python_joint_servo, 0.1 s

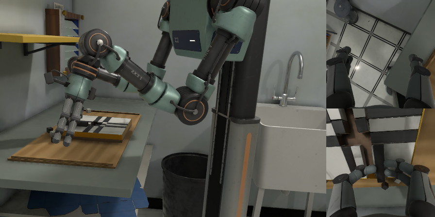R joints 11 5 98 5 -109 -66, 470 -264 57, 0 0 -100, 39 92 0, 15, tips 0 -17 129, 12 14 130, -12 15 130. L joints 16 -7 110 -17 -104 83, 546 243 175, 36 16 -92, 3 -99 -16, 126, tips 0 75 145, 12 -74 147, -12 -74 147. Torso joints 797. Base. Camera 562 973 410, -35 -91 -22, -94 34 6
right.servo_j([0.193, 0.084, 1.709, 0.086, -1.903, -1.159])
right.gripper.move(0.015)
right.move_thumb(0.000, -0.017, 0.129)
right.move_index(0.012, 0.014, 0.130)
right.move_middle(-0.012, 0.015, 0.130)
left.servo_j([0.283, -0.129, 1.923, -0.295, -1.819, 1.454])
left.gripper.move(0.126)
left.move_thumb(0.000, 0.075, 0.145)
left.move_index(0.012, -0.074, 0.147)
left.move_middle(-0.012, -0.074, 0.147)
torso.move(0.797)
base.move(0.000, 0.000, 0.000)

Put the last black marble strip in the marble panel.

right.servo_j([0.189, 0.095, 1.723, 0.098, -1.912, -1.156])
right.gripper.move(0.000)
right.move_thumb(0.000, -0.014, 0.128)
right.move_index(0.012, 0.011, 0.129)
right.move_middle(-0.012, 0.012, 0.129)
left.servo_j([0.282, -0.129, 1.924, -0.296, -1.820, 1.454])
